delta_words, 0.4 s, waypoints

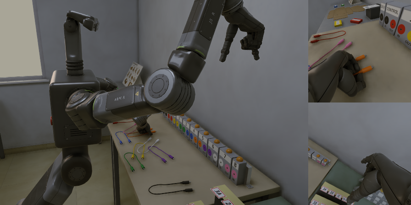R 249 81 699, 0 100 0, 94 0 33, 72, tips 15 -12 123, 15 106 124, 6 44 74, -10 40 66, -21 39 60. L -21 657 1410, 44 88 18, 38 0 -93, 2, tips 18 -34 105, 18 -59 106, 6 -44 74, -10 -40 66, -22 -39 59. Base. Camera 652, 0 30 95, 100 -1 0

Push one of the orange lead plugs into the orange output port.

R right 0 close 1t500500500i500500500m500500501r500500501l500500500 L down 1 tipaway 0 close 2t499499502i500502502m500500500r500500500l500500500 B500500500
